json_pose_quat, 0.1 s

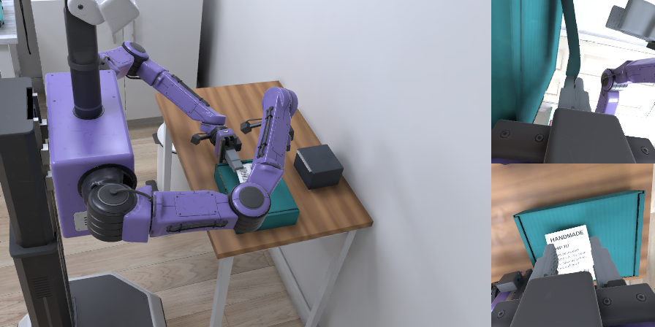R 549 12 148, 9 0 -100, 2 -100 0, 46. L 456 49 101, 10 -99 -1, 0 -1 100, 0. Base. Camera 17 -995 1151, 30 68 -67, 95 -29 13
{"right": {"position": [0.549, 0.012, 0.148], "rotation": [0.001, -0.999, -0.010, -0.047], "gripper": 0.046}, "left": {"position": [0.456, 0.049, 0.101], "rotation": [0.701, 0.711, 0.037, 0.037], "gripper": 0.000}, "base": [0.000, 0.000, 0.000]}

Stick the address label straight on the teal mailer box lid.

{"left": {"position": [0.456, 0.048, 0.095]}}
